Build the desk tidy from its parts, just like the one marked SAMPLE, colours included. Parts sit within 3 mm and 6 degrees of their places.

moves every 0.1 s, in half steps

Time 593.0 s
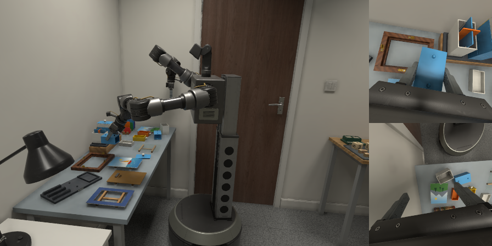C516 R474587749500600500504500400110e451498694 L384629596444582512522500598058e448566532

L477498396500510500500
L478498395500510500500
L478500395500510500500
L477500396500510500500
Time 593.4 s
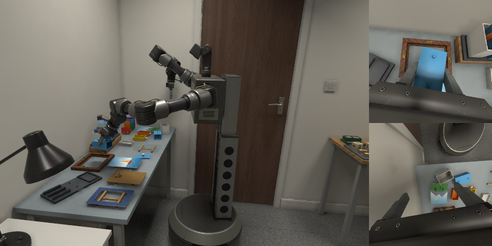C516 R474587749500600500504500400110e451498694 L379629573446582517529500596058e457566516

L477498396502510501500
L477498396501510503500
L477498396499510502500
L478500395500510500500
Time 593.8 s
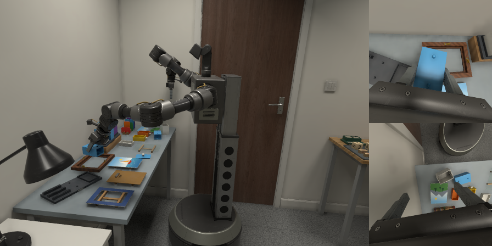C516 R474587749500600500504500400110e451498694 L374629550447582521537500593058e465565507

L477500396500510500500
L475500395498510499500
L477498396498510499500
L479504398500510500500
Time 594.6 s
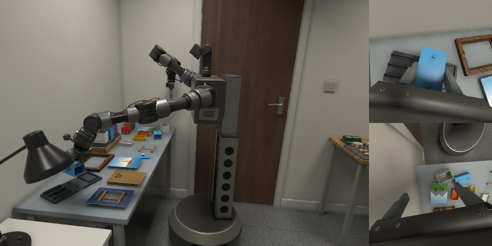C516 R474587749500600500504500400110e451498694 L366638510451582529549499587058e456566517

L495570489e476550552
L500544500e489536529
L501516498
hold
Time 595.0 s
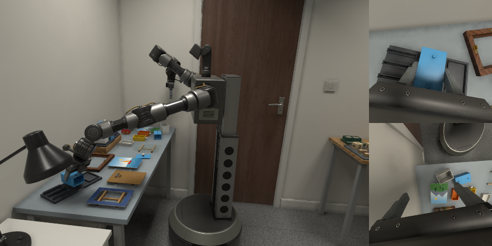C516 R474587749500600500504500400110e451498694 L365648509451582528550500587058e453573525

L502500501
hold
hold
L500506500
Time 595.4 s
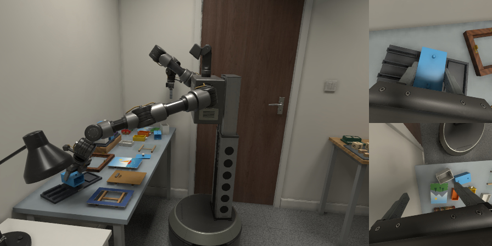C516 R474587749500600500504500400110e451498694 L365648509451582528549500587058e453573524

L500512500
L499514502499502502500
L499516502
L500516500
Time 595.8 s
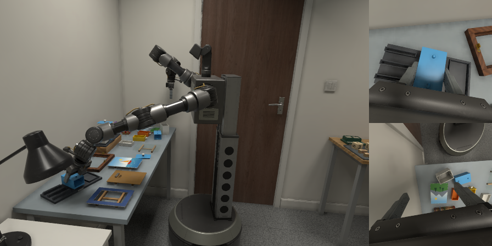C516 R474587749500600500504500400110e451498694 L365651509451582528550500586058e453576526

L500512500
L500506500
hold
hold
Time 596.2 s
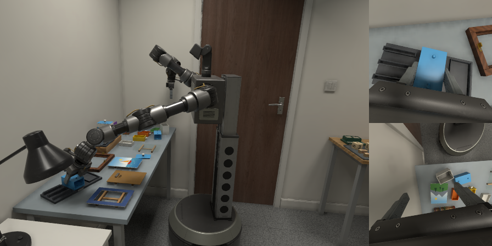C516 R474587749500600500504500400110e451498694 L365652509450582529550500586058e452577527

L500504500
L500502500500498500510e503496492
L500500500500498500509e504494491
L500500500500500500500e502498497
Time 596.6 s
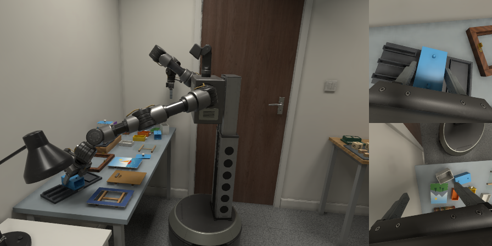C516 R474587749500600500504500400110e451498694 L365652509450582528550500587067e453576526

hold
L501496498
L509478494
L516458491
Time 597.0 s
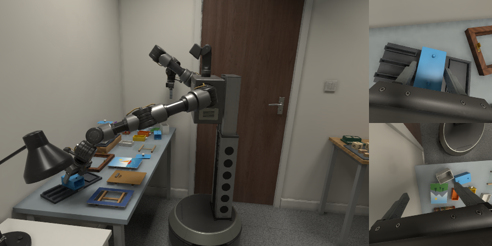C516 R473587749500600500504500400110e451498694 L366649508450582528550500587067e454575524

L518444488
L520448489
L512466494
L504488501
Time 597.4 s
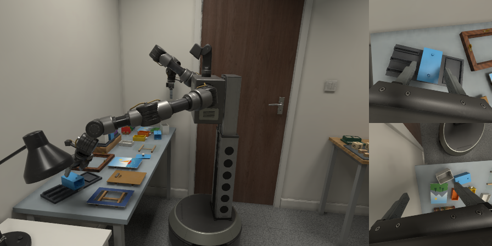C516 R474587749500600500504500400110e451498694 L369640507450582528550500587067e460567512

hold
L500500500
L501500498
Re519474501
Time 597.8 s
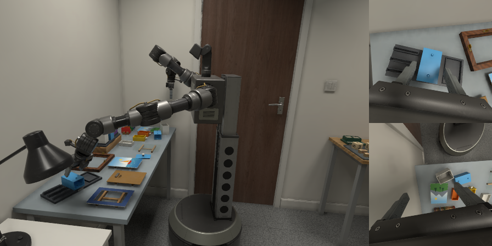C516 R474587749500600500504500400110e451498694 L369640507450582529550500587067e460566512

Re538450502
Re548444504
Re551446507
Re552446512
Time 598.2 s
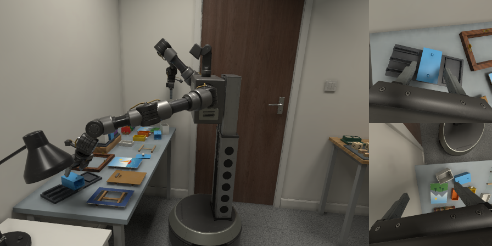C516 R474587749500600500504500400110e461487695 L369640507450582529550500587067e460566512

Re541460511
hold
hold
hold
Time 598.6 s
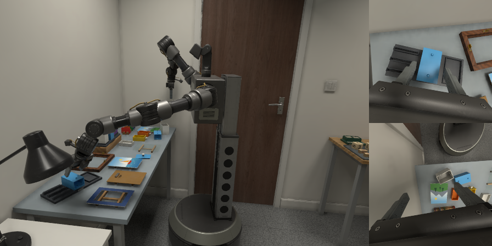C516 R474587749500600500504500400110e466482696 L369640507450582529550500587067e460566512

R484500501499484497460 L511464505500498500500
R472500502502468494460 L527434514500496500500
R469498503503464492460 L552448526500494500500
R469498503502464494460 L573480539500490500500e591506422
